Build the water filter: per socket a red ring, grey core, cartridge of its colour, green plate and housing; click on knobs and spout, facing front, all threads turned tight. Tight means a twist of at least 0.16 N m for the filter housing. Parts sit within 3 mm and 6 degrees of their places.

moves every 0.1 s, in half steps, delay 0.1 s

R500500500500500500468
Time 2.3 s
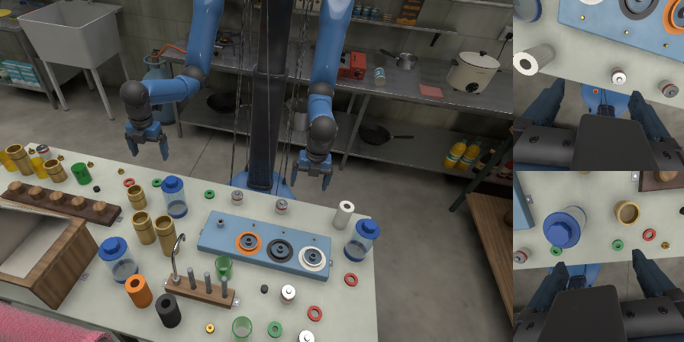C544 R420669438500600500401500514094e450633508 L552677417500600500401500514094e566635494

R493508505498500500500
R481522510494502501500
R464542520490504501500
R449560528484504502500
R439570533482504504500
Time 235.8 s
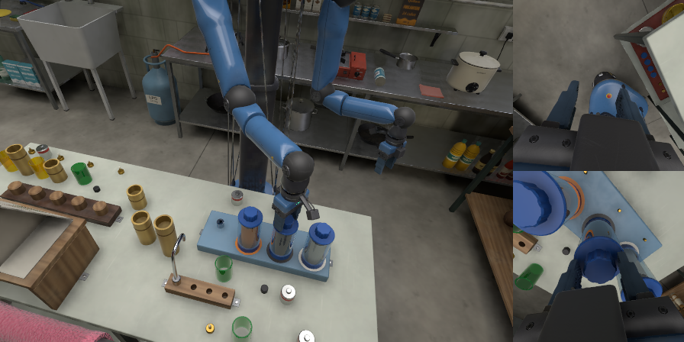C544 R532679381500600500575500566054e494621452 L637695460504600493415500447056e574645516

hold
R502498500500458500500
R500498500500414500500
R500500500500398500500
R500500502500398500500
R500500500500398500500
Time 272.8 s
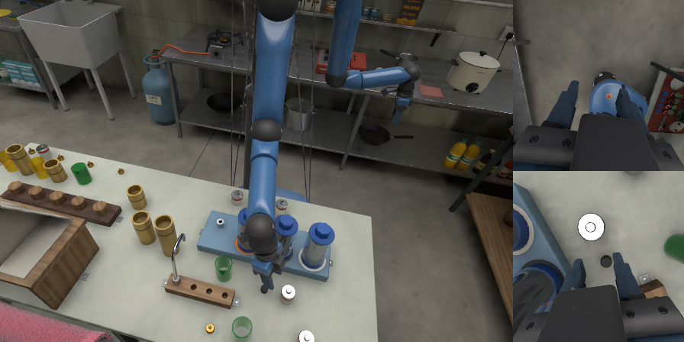C544 R523712351523597488452501412042e514637436 L680695548508600497468500405056e595645551

R488518499
hold
hold
R500500502
R500504502
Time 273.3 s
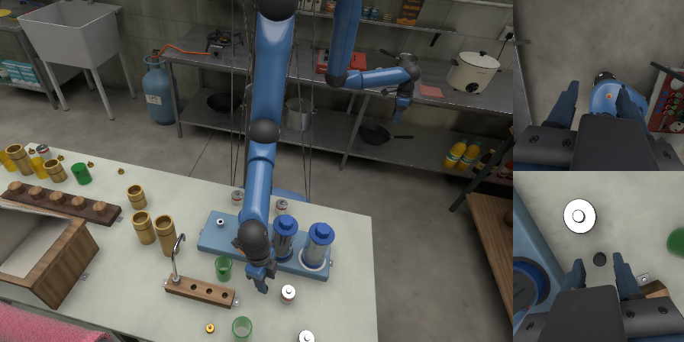C544 R520717351523597488452500412042e513636434 L680695548508600497468500405056e595645551

R500516500
R500528500
R500536500
R500538500
R500532500
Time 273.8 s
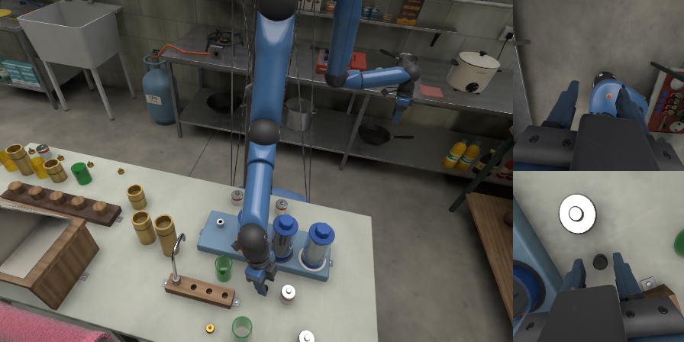C544 R520724351523597488452500412042e513634430 L680695548508600497468500405056e595645551

R498522500
R498512500
R500504500
hold
hold
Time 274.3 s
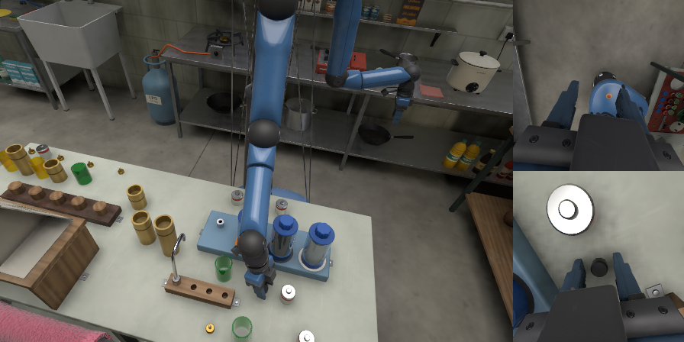C544 R520729351523597488452500412042e513633428 L680695548508600497468500405056e595645551

R500498502500500500460
R500500500500500500460
R500500500500500500460
hold
R500500500500500500471
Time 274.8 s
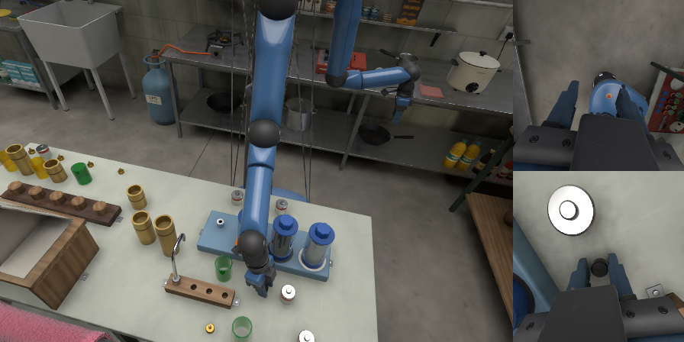C544 R520729351523597488452500412023e513633428 L680695548508600497468500405056e595645551

hold
hold
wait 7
R500478500
R500454502
R506430503
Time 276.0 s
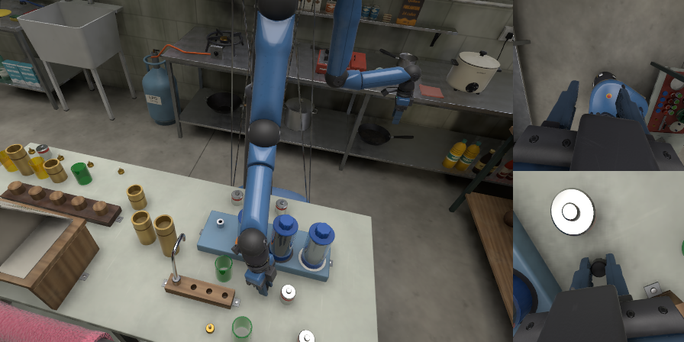C544 R520725351523597487452500412023e513634429 L680695548508600497468500405056e595645551

R513410505500502500500
R517398504
R519396504500502500500
R519396504502504500500
R519396506
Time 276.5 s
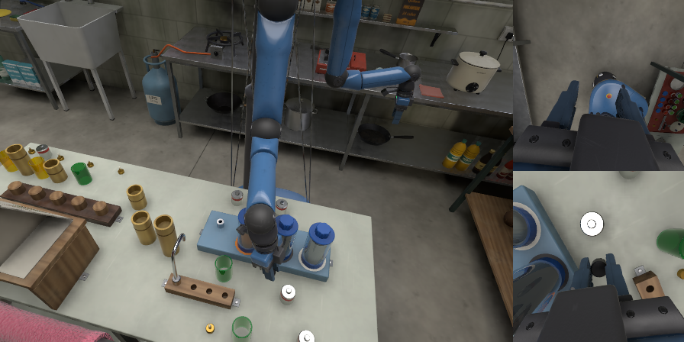C544 R524697352522597487450499414023e515639440 L680695548508600497468500405056e595645551

R524398515502502498500
R531404529500504498500
R538418548500508500500
R542436568502514500500
R546456581502516500500
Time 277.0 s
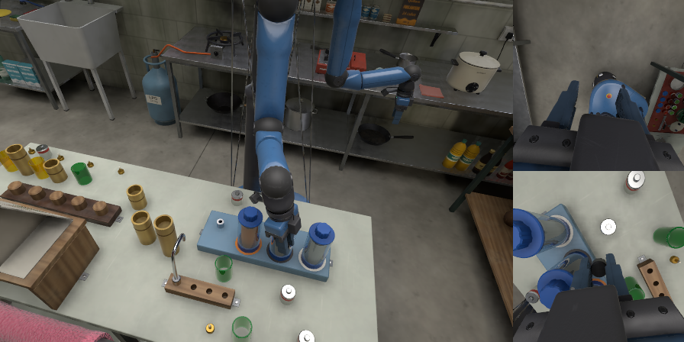C544 R531675360521597485445499416023e517640444 L680695548508600497468500405056e595645551

R549476591502518500500
R549492595502518500500
R549504593500518498500
R550522587500520498500
R553540576502522500500
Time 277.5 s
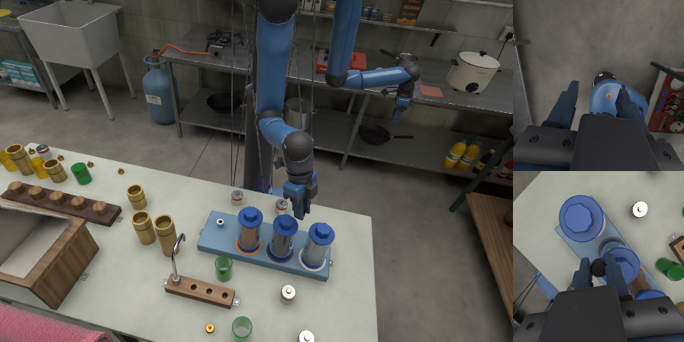C544 R544671385519597482432500427023e518645465 L680695548508600497468500405056e595645551

R553562554502530500500
R550580530500538498500
R543594509500538498500
R536598494500536498500
R532594484500532498500
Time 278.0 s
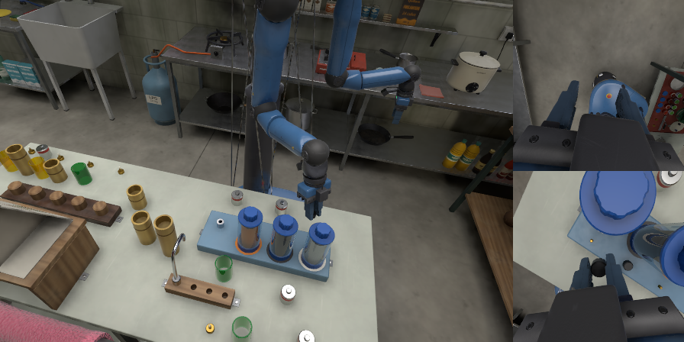C544 R557691395512597478412500452023e514645479 L680695548508600497468500405056e595645551

R530586482498528500500
R523568487498522500500
R515546492500516500500
R506522497
hold
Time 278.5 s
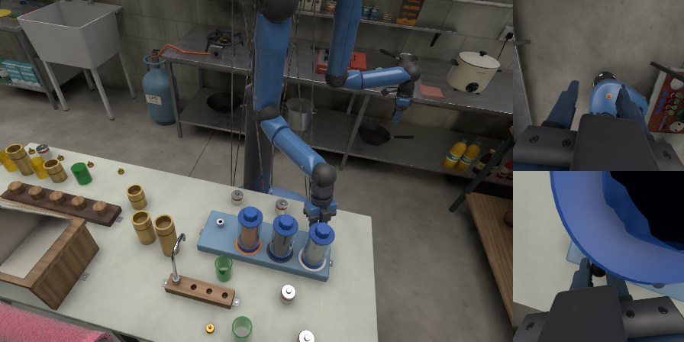C544 R564710392507597475404500471023e517645474 L680695548508600497468500405056e595645551

hold
hold
hold
R500514498
R500528498
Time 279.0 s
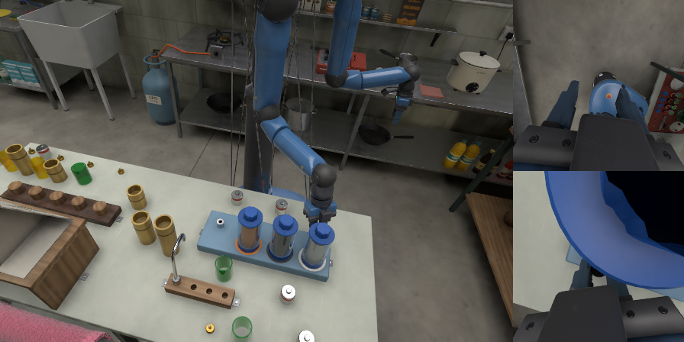C544 R563710392507597475404500471023e517645474 L680695548508600497468500405056e595645551

R500526500
R500520500
R500518500
R500516500
hold
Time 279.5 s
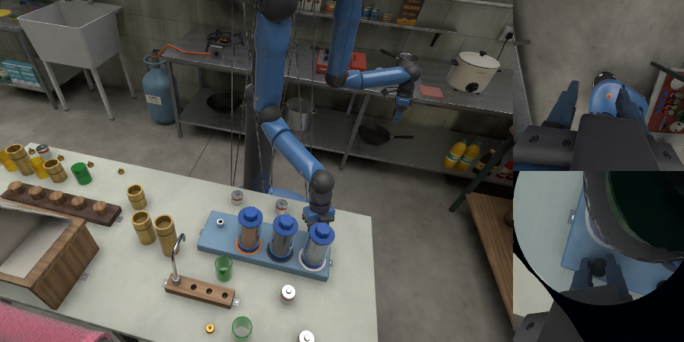C544 R564717392507597475404500471023e517645473 L680695548508600497468500405056e595645551

R500502502
hold
hold
R500508500
R500518500
R500522500
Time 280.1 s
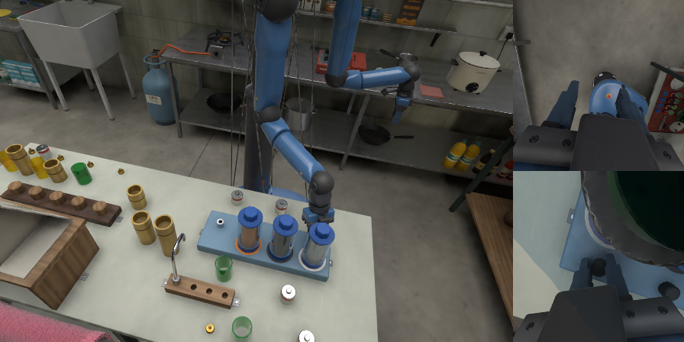C544 R564718392507597475404500471023e517645473 L680695548508600497468500405056e595645551

R500530500500502500500
hold
hold
hold
hold
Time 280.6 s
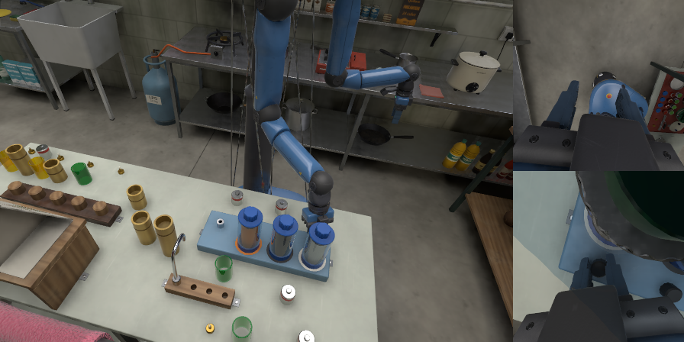C544 R563719392507596473404500472023e518645472 L679695549508600497468499405056e595645551

R500520502
R500510500
R500502500
R500496502
R500494502502500500500
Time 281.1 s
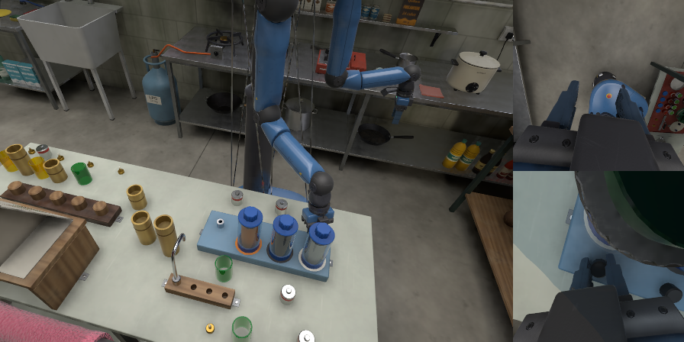C544 R563719392507596474404500472023e517645473 L680696548508600497468500405056e595645551

hold
hold
R500494500500500500513
hold
hold
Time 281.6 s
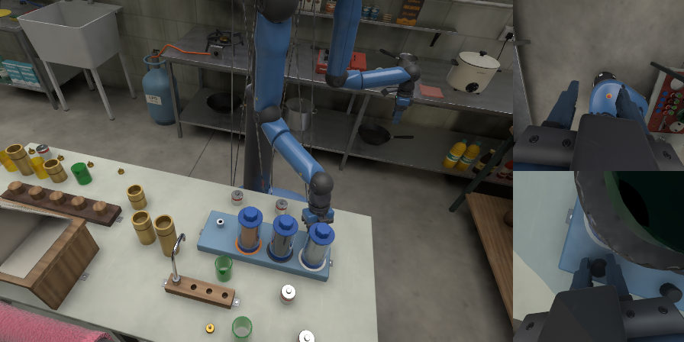C544 R563719392507596475404500472024e517645473 L680695548508600497468500405056e595645551

hold
hold
hold
hold
hold
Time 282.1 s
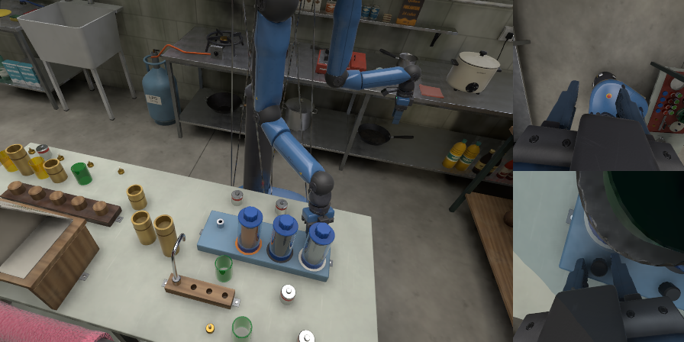C544 R563718392507597475404500472036e517645473 L680695548508600497468500405056e595645551

R500480502
R500454504
R498432518502502502500
R496416533505504506500
R495410547507506507500
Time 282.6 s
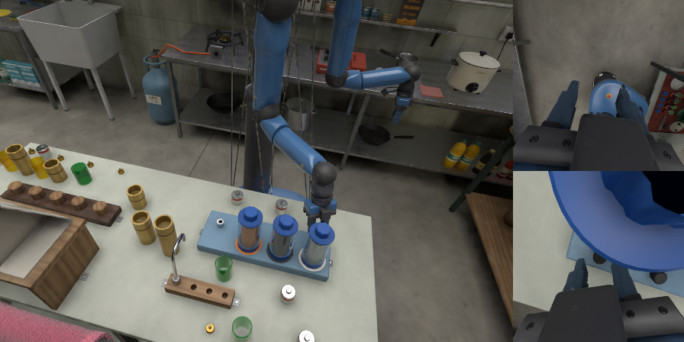C544 R563707394506597476404499473036e516645475 L680695548508600497468500405056e595645551

R492410553509508507500
R480408551509508509500
R464412540509508509500
R444426519507508505500
R423440497504508500500
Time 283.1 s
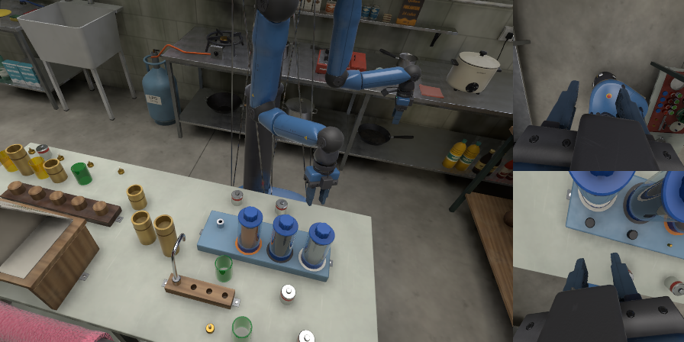C544 R557682406498598482402494479036e513645479 L680695548508600497468500405056e595645551

R409460476502506496500
R403476463500504496500
R402484457498504496500
R402486453498504496500
R402488453498504496500
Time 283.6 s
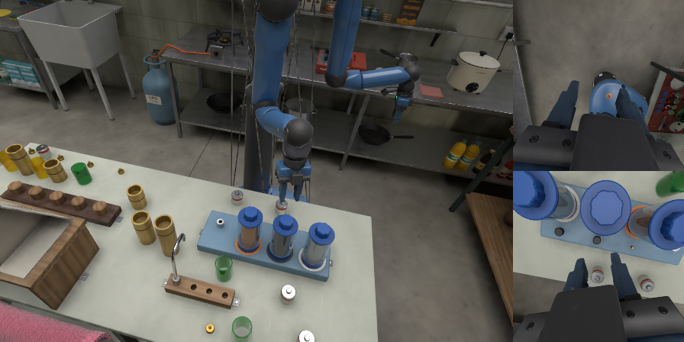C544 R532673398501598482401498484036e515645482 L680695548508600497468500405056e595645551

R402490453498504496500
R402488451498502496500
R402488451500502496500
R402490453500504496500
R400494455496504496500
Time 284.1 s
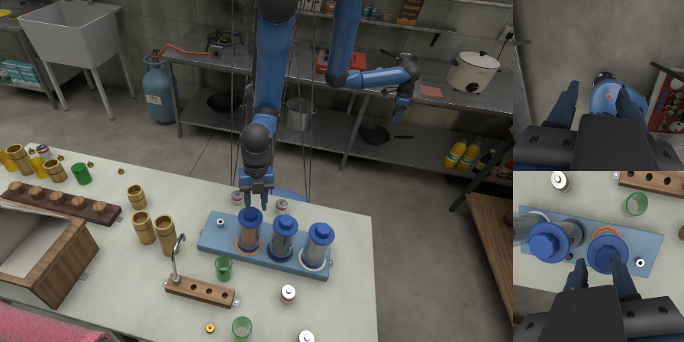C544 R506670386506598481401503486036e517645470 L680695548508600497468500405056e595645551

R402504457490504497500
R413514462486504502500
R435522475482502504500
R460526488481500506500
R481516496487500506500
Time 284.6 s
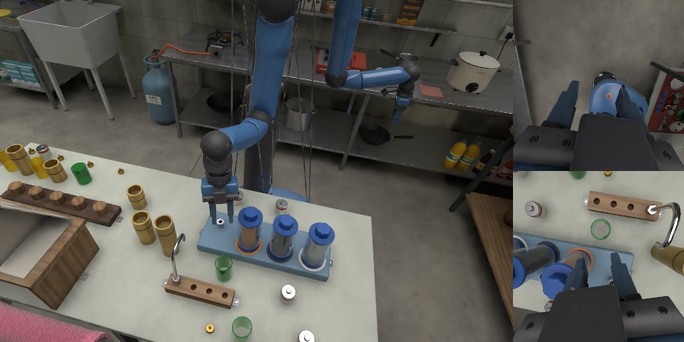C544 R484673376506595470401503488036e512644462 L680695548508600497468500405056e595645551

hold
hold
hold
R500502500
hold
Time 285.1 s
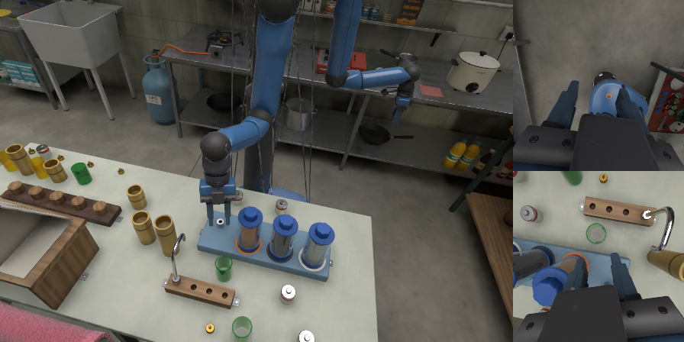C544 R483675376504594466401500488036e513645464 L680695548508600497468500405056e595645551

R500502500
hold
hold
hold
B498499499
R500500500 B493496496
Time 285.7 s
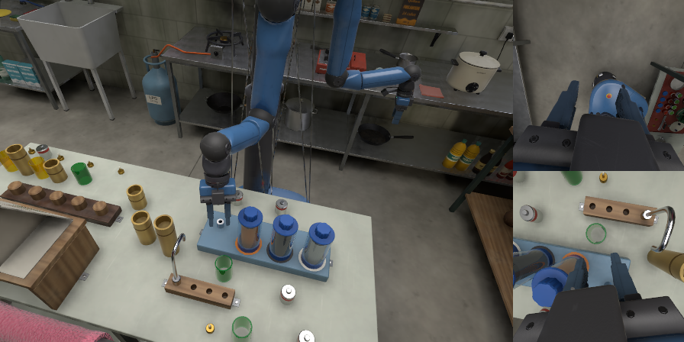C544 R483675376504594466401500488036e512645465 L680695548508600497468500405056e595645551

B486492492
B479488488
B472484485
B466481481
B461478478
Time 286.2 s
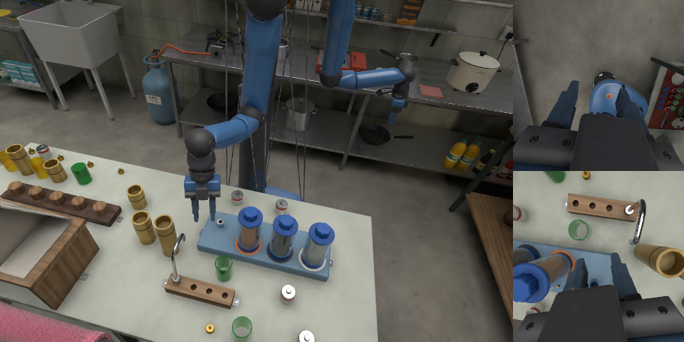C544 R469675380503594466400500492036e501645468 L671696546508600497465500406056e587645552

B457476476
B454475475
B453475474
B453474473
B453474473
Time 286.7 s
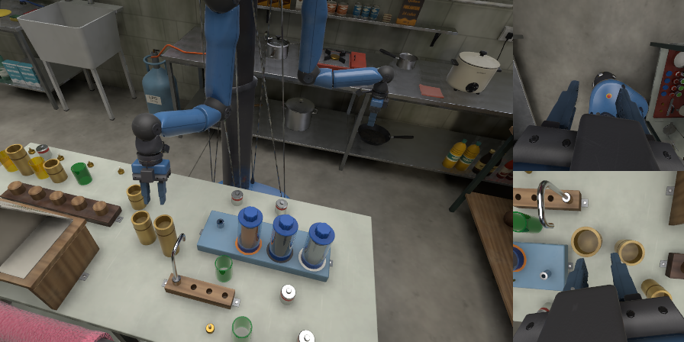C544 R429675395500594466400500501036e470645480 L646695541508600496456500410056e563645555

B455475475
B458477476
B462479478
B467482481
B473485485
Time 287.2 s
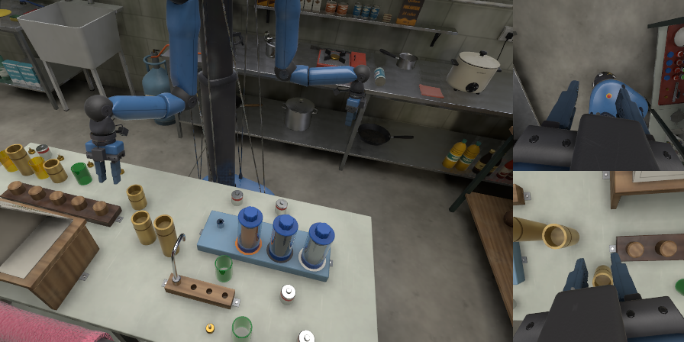C544 R390675414497594466401501511036e439645494 L620695539508600495448500415056e539645560

B479488488
B486492492
B493496496
B498496498
B496488495
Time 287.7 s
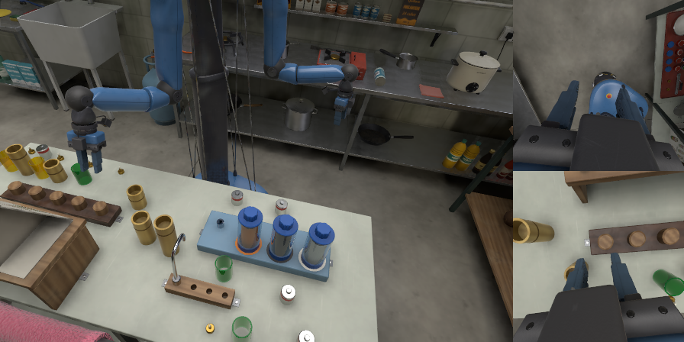C544 R374675424496594466401501515036e427645501 L609695539508600495445500417056e529645563

B492478490
B488469485
B486464482
B485463482
B486466484
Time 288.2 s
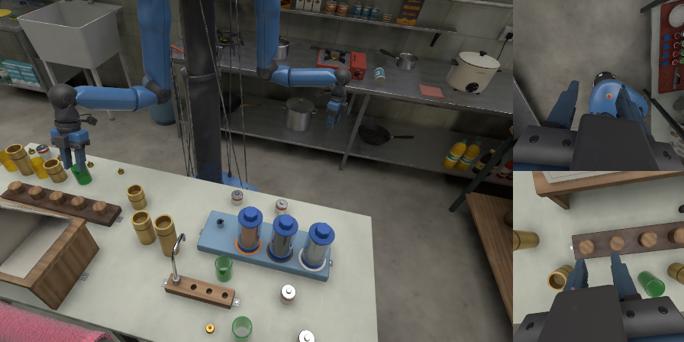C544 R357675425493594467402500519036e412645501 L597696530507600495441500419056e516645558

B489473487
B493482491
B497492495
hold
hold
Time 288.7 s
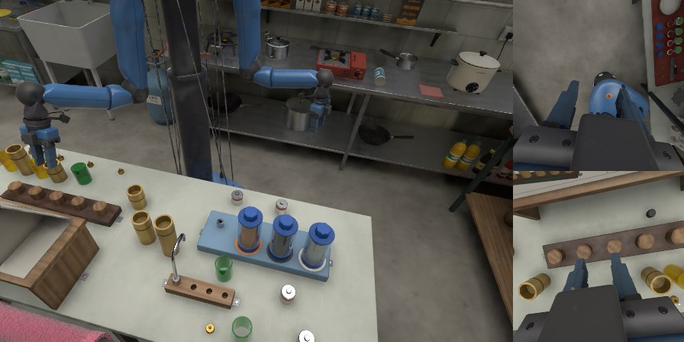C544 R336676428493594467403501523036e395645501 L580695523507600495438500422056e502645554

hold
hold
hold
hold
hold
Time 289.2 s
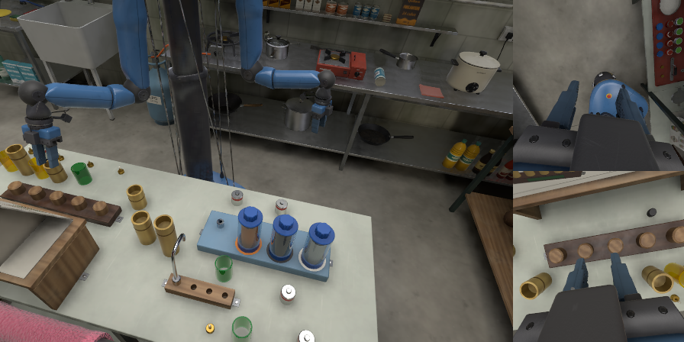C544 R337675428492594467403500523036e396645501 L581695523507600494438500422056e503645554

hold
hold
R483510496500502500506
R461522492500506500500
R438534487500510500500
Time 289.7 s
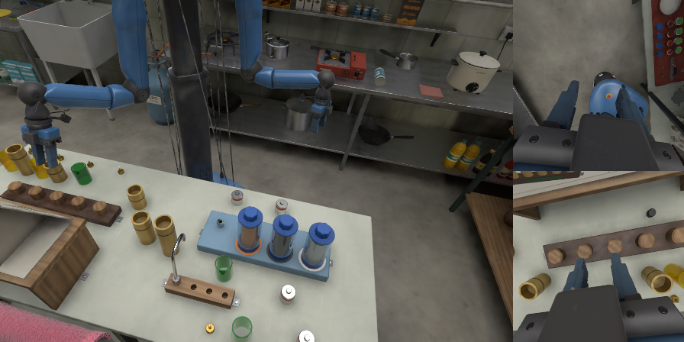C544 R335677427492594467403500524036e393644499 L581696523507600494438500422056e503645554

R423546481500514500500
R413550480500516500500
R411550480500514500500
R411550480500514502500
R411552480500514502500
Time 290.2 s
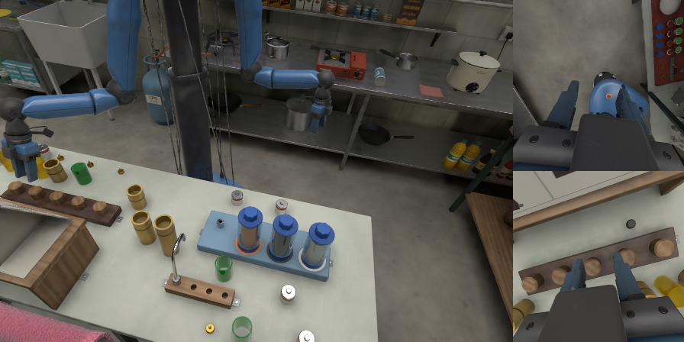C544 R313690422489594468407501536042e380640490 L581695523507600494438500422056e503645554

R415550482500514502500
R422544483500514502500
R438534487500512502500
R457522491500508500500
R479510496
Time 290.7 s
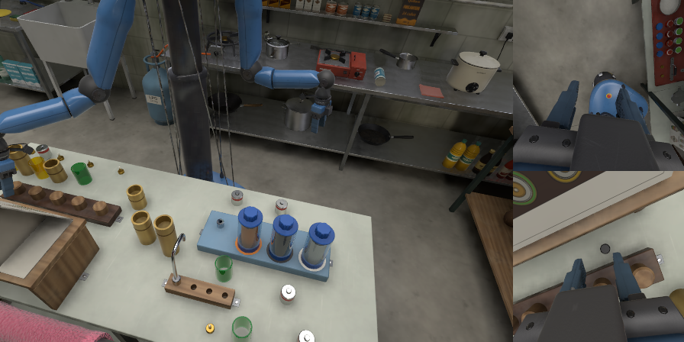C544 R294701418485594470411500546042e367634482 L581695523507600494438500422056e503645554

hold
hold
hold
hold
hold
